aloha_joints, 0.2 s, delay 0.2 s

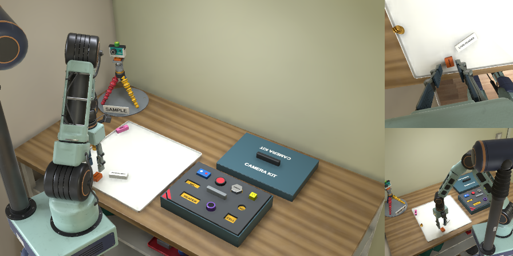R joints -39 35 18 119 -23 29 54, 273 339 77, 1 0 -100, 35 -94 0, 43. Torso joints 397. Base. Camera -359 -1008 1307, 51 62 -59, 77 -64 -1
[-0.682, 0.610, 0.319, 2.085, -0.397, 0.502, 0.943, 0.31, 0.397, 0.000, 0.000, 0.000]

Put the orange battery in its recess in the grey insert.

[-0.697, 0.637, 0.298, 2.094, -0.415, 0.461, 0.955, 0.31, 0.397, 0.000, 0.000, 0.000]
